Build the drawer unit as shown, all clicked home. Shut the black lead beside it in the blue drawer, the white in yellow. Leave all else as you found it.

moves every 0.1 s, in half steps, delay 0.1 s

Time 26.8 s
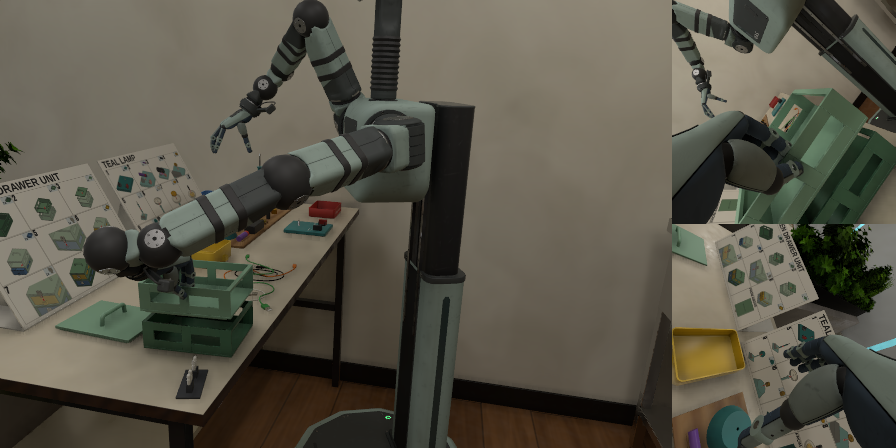C517 R432563631500600500406500466081t513490603i518589604m503590605r489590602e488475604 L438604472512592537464539415000t513467603i517456605m504459605r489461602e484551466

hold
L503498505
L503504509
L502512513
L502516514e495502507
L502514514500498502500
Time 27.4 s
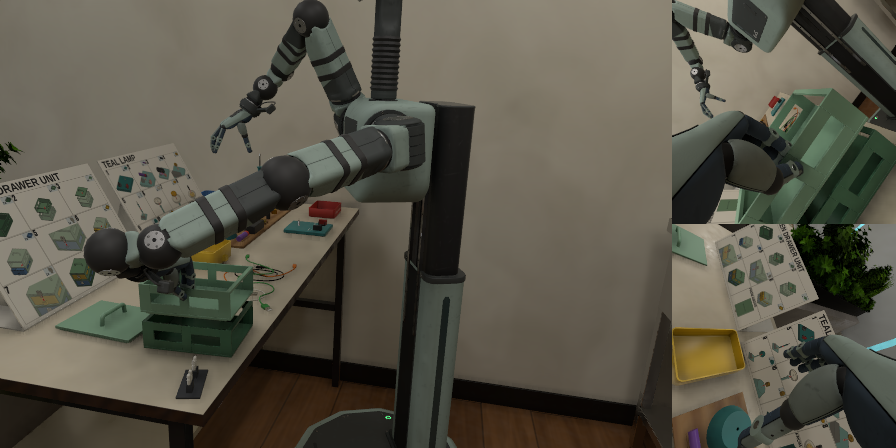C517 R432563631500600500406500466081t513490603i518589604m503590605r489590602e488475604 L437606473512592537464539415000t512467603i517456605m504459605r489461602e484551466

L502506511
L503500505
hold
hold
hold
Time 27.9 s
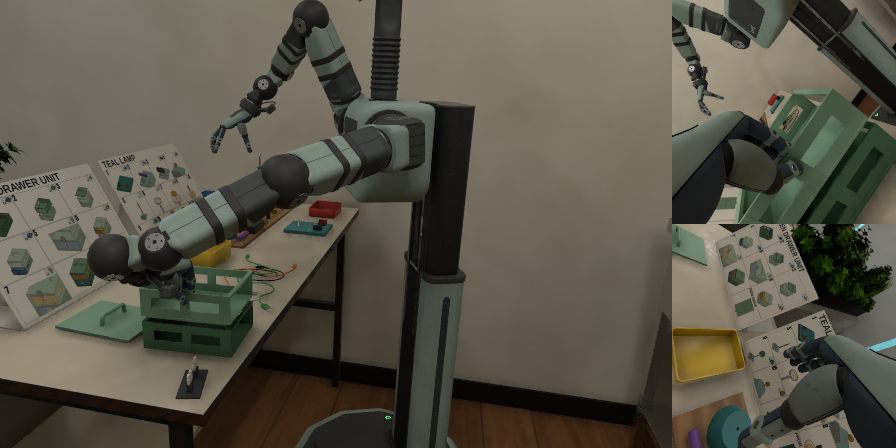C517 R432563631500600500406500466081t513490603i518589604m503590605r489590602e488475604 L437608474511592537465538415000t512467603i517456605m504459605r489461602e484551466

hold
hold
L506496503
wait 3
L503500505
L503502505502500500500
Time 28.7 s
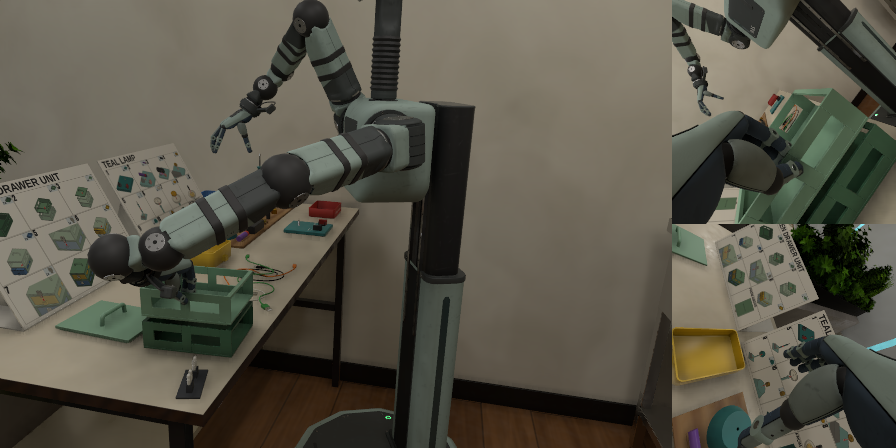C517 R432563631500600500406500466081t513490603i518589604m503590605r489590602e488475604 L437608474511592537464538415000t512467603i517456605m504459605r489461602e484550466

L504506503
L504506503
L504506503
L504504503
hold
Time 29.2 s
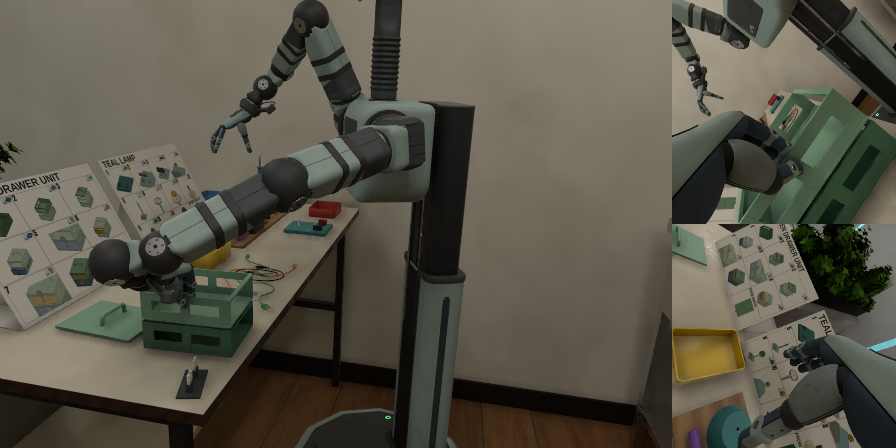C517 R432563631500600500406500466081t513490603i518589604m503590605r489590602e488475604 L437610474511592538464539415000t512467603i517456605m504459605r489461602e484553467

hold
L503498505
hold
Lt498480491i499514493m501508495
L504498503t499493498i500505498m500503499r500501500
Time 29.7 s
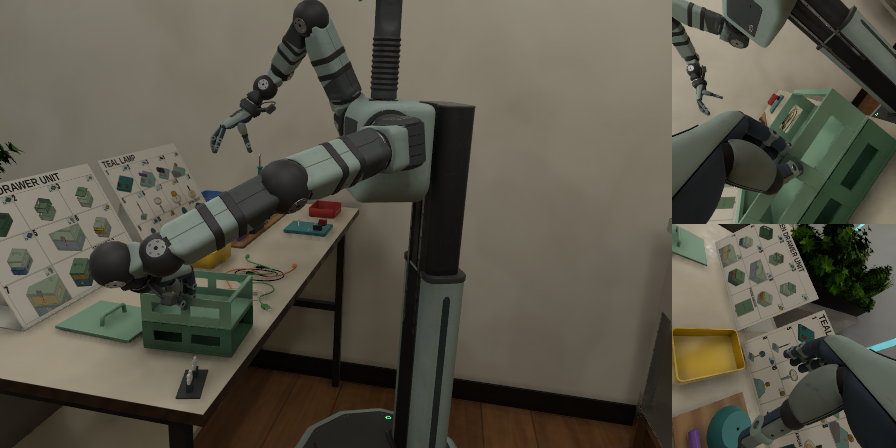C517 R432563631500600500406500466081t513490603i518589604m503590605r489590602e488475604 L437610474511592538464539415000t513467603i517456605m503459605r489461602e484553467

Lt500501500i500499500m501500500r500499500
Lm501499500
Lr500499500
Lt499501500i500499500m500499500r500499500
Lt499503500i500497500m500497500r500497500
Lt499507500i500493500m500492499r500490500
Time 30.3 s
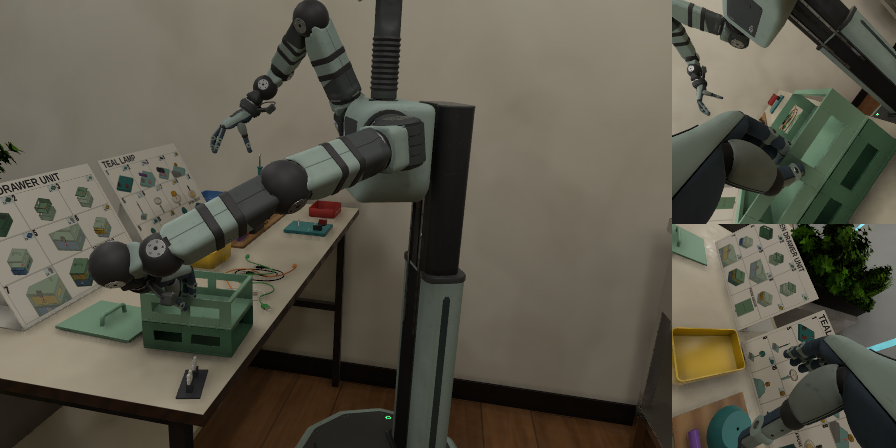C517 R432563631500600500406500466081t513490603i518589604m503590605r489590602e488475604 L437610474511592538464539415003t513470604i517453605m503457605r489459602e484553467

Lt499510501i500491500m500489500r500488500
Lt500506501m500490500r501491500
Lt500502500r500492500
Lt501499500
L504496503r500497500
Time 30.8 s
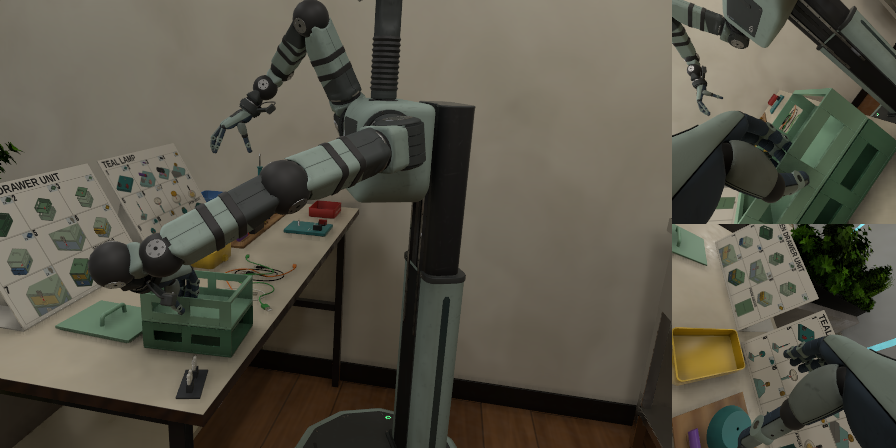C517 R432563631500600500406500466081t513490603i518589604m503590605r489590602e488475604 L437610474511592538464539415021t512478604i517445605m503445605r489446602e484553467

L504484503
L504470503
L504464503
L503466505
L503478505
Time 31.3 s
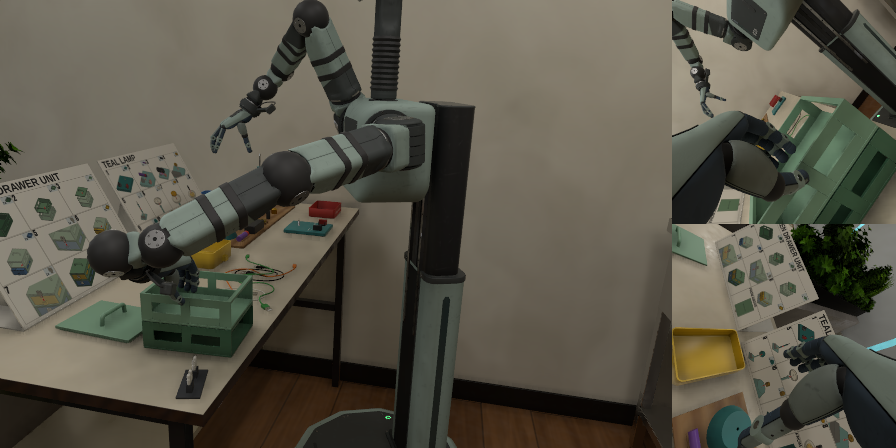C517 R432563631500600500406500466081t513490603i518589604m503590605r489590602e488475604 L437605474511592538464539415020t513477604i517444605m503445605r490444602e485549465

hold
hold
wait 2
L503498509496496501500t500498500i500501500m500501500r500502500
L504498515489494502500t500495500i500504500m500505500r500505500
L506498525483490503500
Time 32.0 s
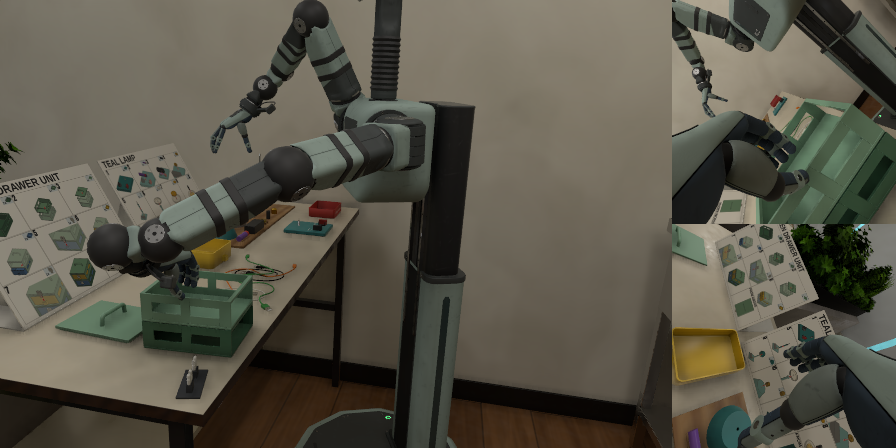C517 R432563631500600500406500466081t513490603i518589604m503590605r489590602e488475604 L437603475510593536466537414019t513476604i517445605m503445605r490445602e486544463

L508500536477486504500t500496500i500505500m500505500r500505500
L509500544473482503500t500496500i500505500m500505500r500505500
L508500548471480503500t500496500i500505500m500505500r500505500
R501500504 L506500546471480505500t500496500i500505500m500505500r500505500
L507504540473480505500t500496500i500505500m500505500r500505500
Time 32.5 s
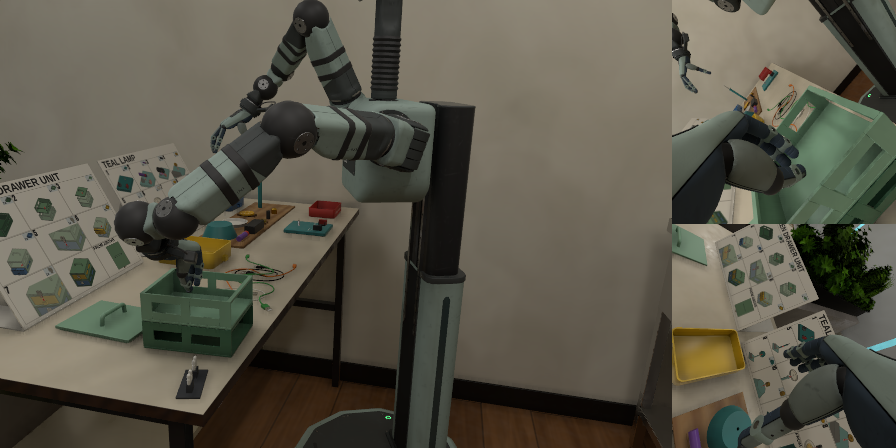C517 R432563631500600500406500466081t513490603i518589604m503590605r489590602e488475604 L438604485504599516478516404004t513470604i517452605m503453605r489453602e484521469

L507516532477484504500t500496500i500505500m500504500r500504500
L506528523483488503500t500496500i500504500r500503500
L504540515489494502500t500497499i500503499
L503548509t501487495i499509496m501504498
L503546505t503476488i499515493m501508496
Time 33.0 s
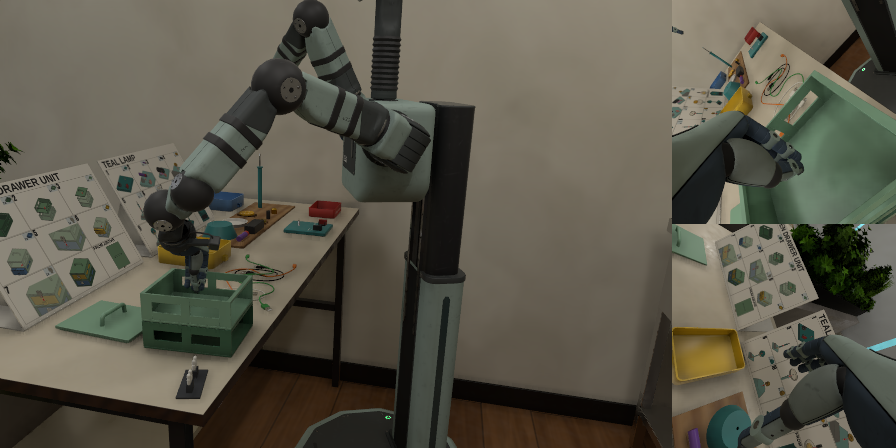C517 R432563631500600500406500466081t513490603i518589604m503590605r489590602e488475604 L439610491500600501488501401000t513466605i518457606m503458605r489458602e480514478

L504536503t502483493i499511496m500505498
L504524503t501493497i500506498m500502499
L502518502t501500500i501503499m500499500
L502514502i501503499
L502518500t502487494i500509496m500503498
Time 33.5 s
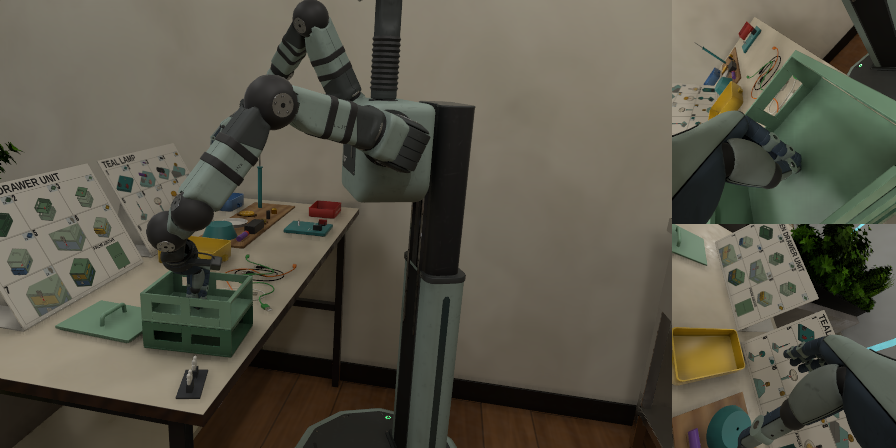C517 R432563631499600500406499466081t513490603i518589604m503590605r489590602e488474604 L439618491500600500488500401000t512464604i517458605m504459605r489458602e477520478

L502520500t503475487i499515493m500507497
L502522500t504470482i498518490m501509495
Lt505470483i497518490
Lt506473484m502506496
Li498515492m502506497
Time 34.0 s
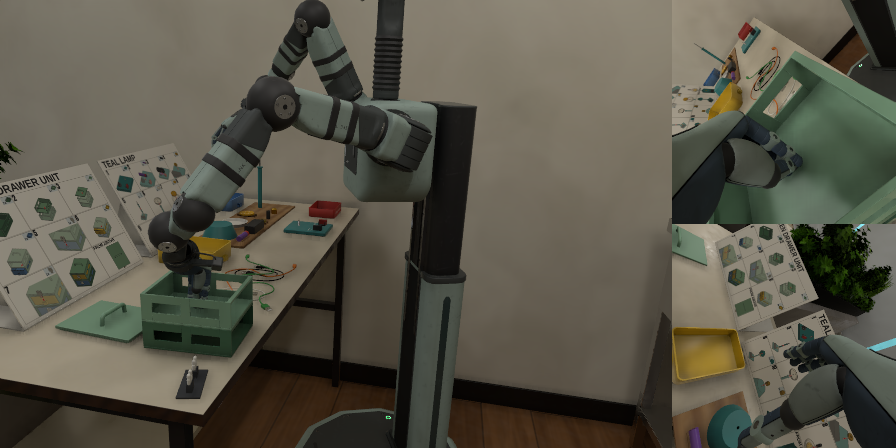C517 R432563631499600500406499466081t513490603i518589604m503590605r489590602e487475604 L439619492500600501488501401000t510460602i517462604m502461603r489458602e477521478

Lt506475485
Li498514493
L501510494t504485492i499506496m500501499r500496500
L501496494t502505500i500492501m499489502r500488501
L503472496t501520503i500482502m499485502r500486500
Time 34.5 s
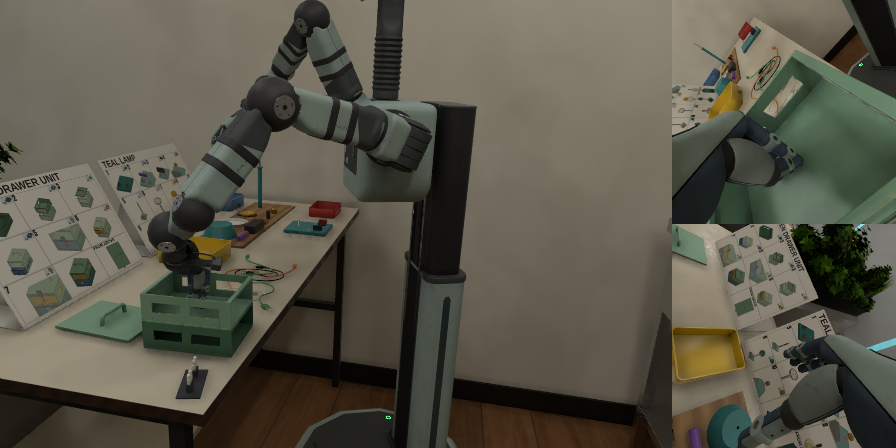C517 R432563631500600500406500466081t513490603i518589604m503590605r489590602e487475604 L439618492500600500488500401000t512459602i519461604m504459604r489456602e477520478

L504446499500498500500t501522503i499483501m500488501r500490500
L499424504498496500500m500490500r500493499
L493418507498492500500i499494500m500494500
L478426508496486499500i499497500
L466440510496480497500
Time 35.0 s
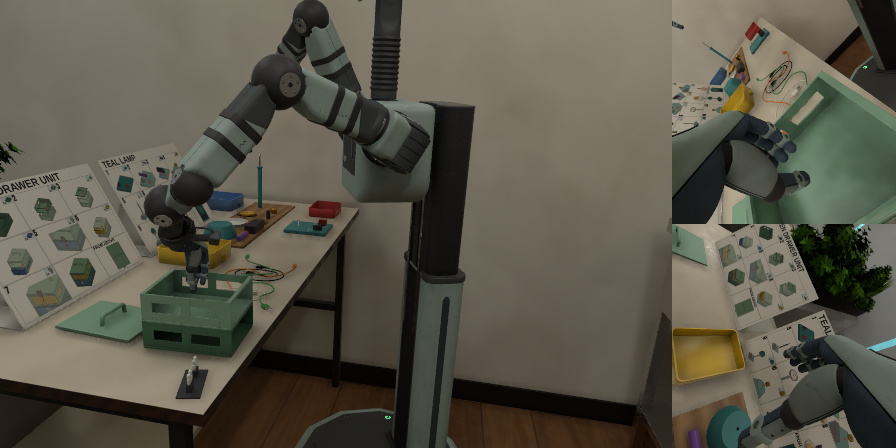C517 R432563631499600500406499466081t513490603i518589604m503590605r489590602e488474604 L438605491500600499492499400024t513479604i518443605m503443605r489442602e481510479

L455456513497472495500i500499500
L447468513495466495500
L443476514492464497500
L442482516492464497500
L440490516492464497500
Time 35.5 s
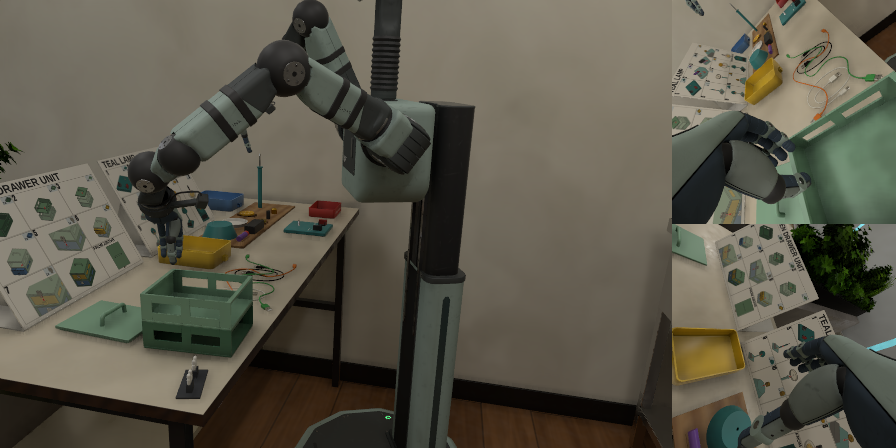C517 R432563631500600500406500466081t513490603i518589604m503590605r489590602e488475604 L426594494505600496517495402026t513480604i518442605m503441605r489441602e482506480

L438496516492464497500
L440502516494464497500
L443508514494462497500
L449516513492462497500
L453526512492464497500
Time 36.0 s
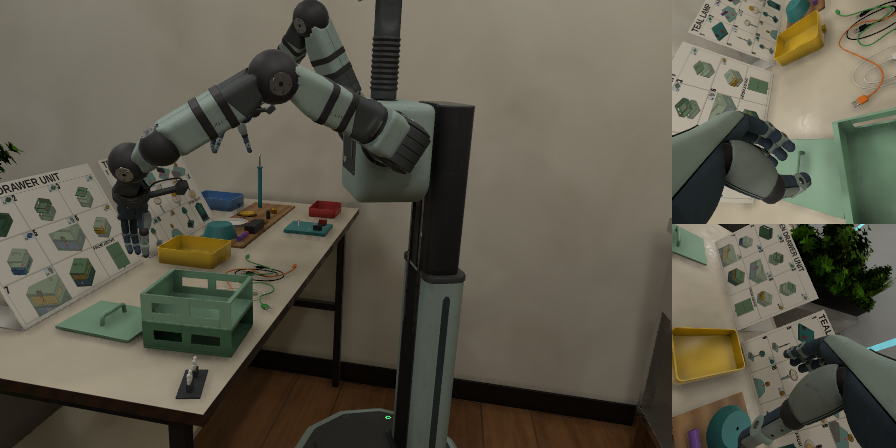C517 R432563631500600500406500466081t513490603i518589604m503590605r489590602e488475604 L410594498511599493548488413026t513480604i518442605m503441605r489441602e477510485

L459538511492464497500
L466548508492464497500
L468552509492464497500
L470554509492464497500
L472554507492464497500
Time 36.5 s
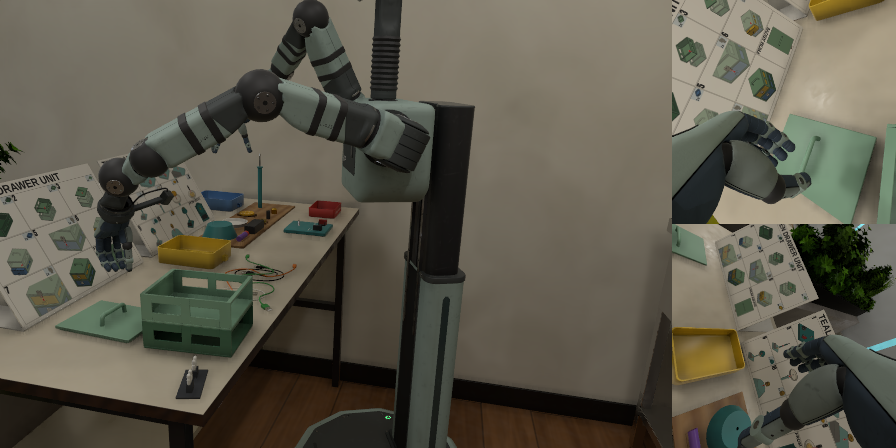C517 R432563631500600500406500466081t513490603i518589604m503590605r489590602e488475604 L398606501519598491575480437027t513480604i518442605m503441605r489441602e469521493

L472552507494466497500
L477544506494470497500
L483536505494476499500
L489524504496482499500
L493516503498488500500
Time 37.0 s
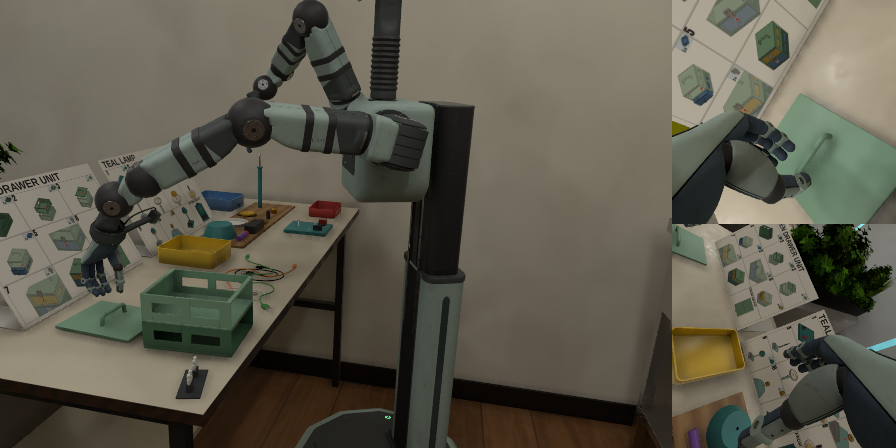C517 R432563631500600500406500466081t513490603i518589604m503590605r489590602e488474604 L392617502524597492588475459027t513480604i518442605m503441605r489441602e466531498

hold
L502502500
hold
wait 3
L502498498
L503498496
